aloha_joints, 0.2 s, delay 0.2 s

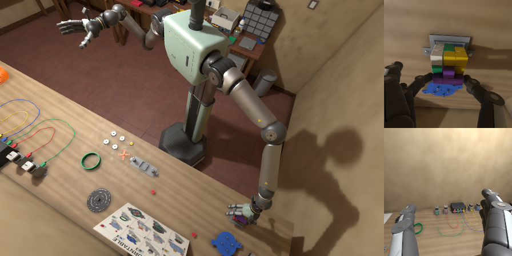R joints -6 37 52 140 -63 -16 161, 512 -395 577, 98 19 -7, 20 -97 14, 126, tips 0 -75 145, 23 74 147, 0 74 147, -23 74 147. L joints -9 86 -53 57 -11 22 13, 271 814 79, 30 12 -95, -37 93 0, 56, tips 0 38 145, 23 -90 138, 0 -36 147, -23 -90 139. Torso joints 906. Base. Camera 623 587 1153, -40 -33 -86, -77 63 12
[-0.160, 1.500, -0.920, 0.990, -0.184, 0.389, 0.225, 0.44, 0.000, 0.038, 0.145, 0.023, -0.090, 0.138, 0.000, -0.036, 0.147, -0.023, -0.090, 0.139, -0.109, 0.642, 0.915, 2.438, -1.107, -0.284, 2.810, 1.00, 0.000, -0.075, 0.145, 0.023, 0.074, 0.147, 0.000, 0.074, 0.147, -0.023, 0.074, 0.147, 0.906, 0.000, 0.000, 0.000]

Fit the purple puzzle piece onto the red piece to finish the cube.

[-0.124, 1.457, -0.914, 0.943, -0.232, 0.394, 0.173, 0.32, 0.000, 0.034, 0.144, 0.023, -0.091, 0.138, 0.000, -0.029, 0.146, -0.023, -0.094, 0.137, -0.109, 0.642, 0.916, 2.438, -1.107, -0.284, 2.810, 1.00, 0.000, -0.075, 0.145, 0.023, 0.074, 0.147, 0.000, 0.074, 0.147, -0.023, 0.074, 0.147, 0.906, 0.000, 0.000, 0.000]
